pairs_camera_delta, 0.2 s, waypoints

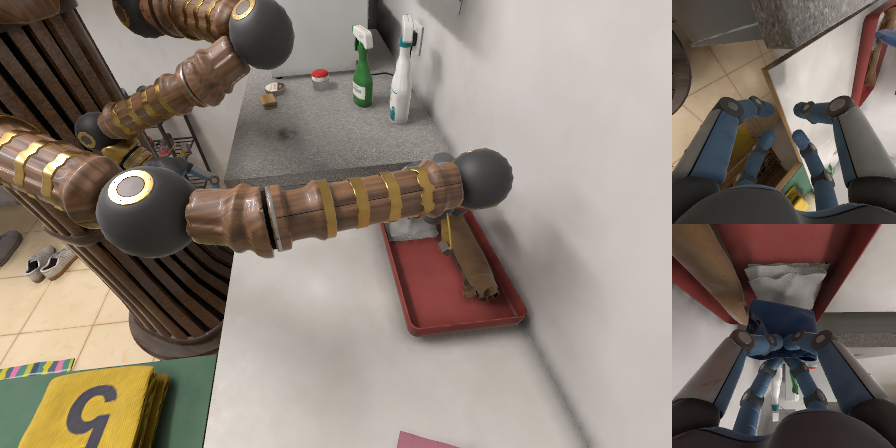R 187 -70 698, -2 -4 100, -77 -64 -4, 9, tips 0 -15 177, 13 -1 176, -3 14 176, -14 2 176. L -307 -23 772, 68 61 41, 67 -75 -1, 45, tips 0 33 179, 33 0 179, 0 -32 179, -32 0 179. Base. Camera 1419, -5 -68 -74

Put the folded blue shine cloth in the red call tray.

R: position x=+0 y=+1 z=+4 rotation rx=+0.1 ry=+0.0 rz=+0.1 grip=-9 thumb thumb_x=+0 thumb_y=+5 thumb_z=-3 index index_x=-8 index_y=+2 index_z=-4 middle middle_x=+2 middle_y=-8 middle_z=-4 ring ring_x=+7 ring_y=-2 ring_z=-4 | L: position x=+0 y=+0 z=+0 grip=+1 thumb thumb_x=+0 thumb_y=+0 thumb_z=+0 index index_x=+0 index_y=+0 index_z=+0 middle middle_x=+0 middle_y=+0 middle_z=+0 ring ring_x=+0 ring_y=+0 ring_z=+0 | base forward=+0 left=+0 turn_left=+0.0
